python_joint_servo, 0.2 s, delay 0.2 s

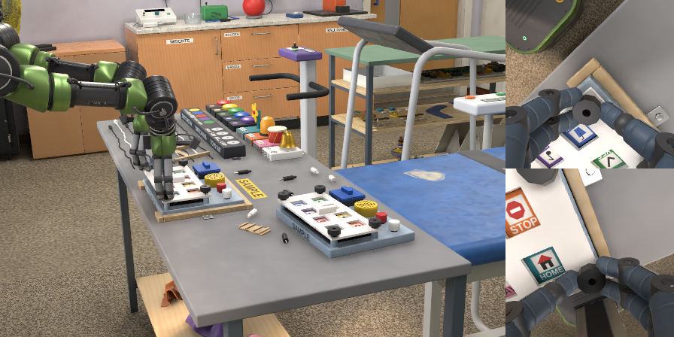R joints -9 0 80 33 -68 106, 457 -115 864, -4 -9 -99, -28 -95 10, 14, tips 0 -17 145, 12 14 146, -12 15 146. L joints -22 0 80 -34 -67 -106, 457 119 864, -7 -6 -100, 74 67 -9, 14, tips 0 16 144, 12 -15 146, -12 -15 146. Torso joints 823. Base. Camera 195 -1605 1387, 29 91 -30, 95 -31 -3
right.servo_j([-0.161, 0.000, 1.396, 0.583, -1.184, 1.855])
right.gripper.move(0.014)
right.move_thumb(0.000, -0.017, 0.145)
right.move_index(0.012, 0.014, 0.146)
right.move_middle(-0.012, 0.015, 0.146)
left.servo_j([-0.383, -0.006, 1.402, -0.592, -1.178, -1.852])
left.gripper.move(0.014)
left.move_thumb(0.000, 0.016, 0.144)
left.move_index(0.012, -0.015, 0.146)
left.move_middle(-0.012, -0.015, 0.146)
torso.move(0.823)
base.move(0.000, 0.000, 0.000)

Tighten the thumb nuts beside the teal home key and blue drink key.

right.servo_j([-0.241, -0.071, 1.470, 0.185, -0.809, 2.824])
right.gripper.move(0.000)
right.move_thumb(0.000, -0.002, 0.138)
right.move_index(0.012, 0.003, 0.142)
right.move_middle(-0.012, 0.002, 0.142)
left.servo_j([-0.299, -0.074, 1.473, -0.184, -0.808, -2.831])
left.gripper.move(0.000)
left.move_thumb(0.000, 0.000, 0.138)
left.move_index(0.012, -0.002, 0.141)
left.move_middle(-0.012, -0.003, 0.141)
